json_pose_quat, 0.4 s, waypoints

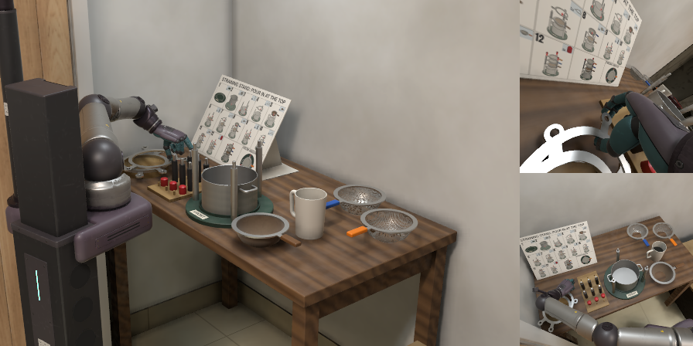R 672 291 48, 9 -18 -98, 44 -88 20, 44, tips 15 17 124, 25 76 125, 6 76 125, -10 40 59, -21 40 53. Base. Camera -1103 -1334 937, 75 55 -36, 59 -81 1
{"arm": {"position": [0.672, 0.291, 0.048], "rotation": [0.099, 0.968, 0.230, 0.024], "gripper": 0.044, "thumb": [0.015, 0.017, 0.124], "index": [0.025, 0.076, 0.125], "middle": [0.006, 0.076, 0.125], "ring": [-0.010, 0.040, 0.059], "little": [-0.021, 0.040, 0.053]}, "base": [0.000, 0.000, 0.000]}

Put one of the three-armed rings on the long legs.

{"arm": {"position": [0.673, 0.291, 0.055], "rotation": [0.090, 0.969, 0.230, 0.024], "gripper": 0.030, "thumb": [0.017, 0.042, 0.118], "index": [0.023, 0.062, 0.122], "middle": [0.006, 0.062, 0.121], "ring": [-0.010, 0.041, 0.057], "little": [-0.021, 0.041, 0.051]}}
